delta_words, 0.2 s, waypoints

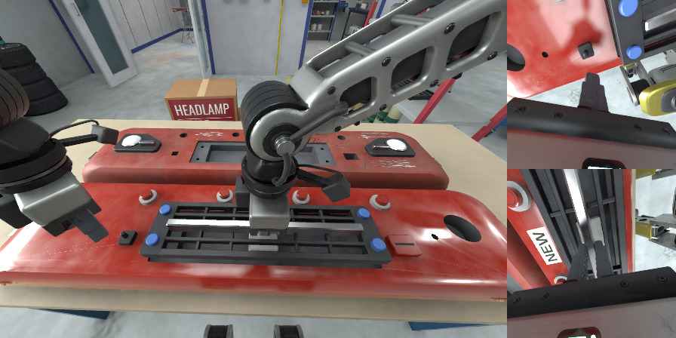R 20 297 155, 0 100 0, -3 0 -100, 13. L -251 269 127, 0 99 -10, 81 -6 -59, 0. Base. Head 0 45. Camera 349, 0 71 71, 100 0 0

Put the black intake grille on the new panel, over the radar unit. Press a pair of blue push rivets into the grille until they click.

R up 1 close 13 L right 0 tipaway 0 B500500500
